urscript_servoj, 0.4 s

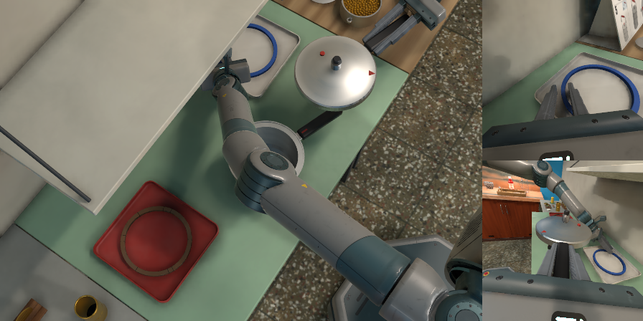R joints 16 56 -2 115 -66 69 -47, 530 -268 1031, 25 89 -37, 96 -27 0, 28. L joints 86 -1 -131 48 52 -3 -114, 898 -113 846, 64 -54 -55, -65 -76 0, 28. Torso joints 698. Base. Camera 263 538 2251, 25 -29 -92, -79 -61 -3
servoj([0.2791, 0.9784, -0.0321, 2.0037, -1.1478, 1.2009, -0.8264]) # right
rq_move(199) # right
servoj([1.4937, -0.0205, -2.2790, 0.8369, 0.8994, -0.0460, -1.9861]) # left
rq_move(199) # left
set_torso([0.698])
set_base([0.000, 0.000, 0.0000])

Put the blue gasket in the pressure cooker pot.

servoj([0.2710, 0.9729, -0.0234, 2.0012, -1.1386, 1.1974, -0.8359]) # right
rq_move(253) # right
servoj([1.5003, -0.0306, -2.3138, 0.8250, 0.9223, -0.0241, -1.9699]) # left
rq_move(215) # left
set_base([0.000, 0.000, -0.0003])
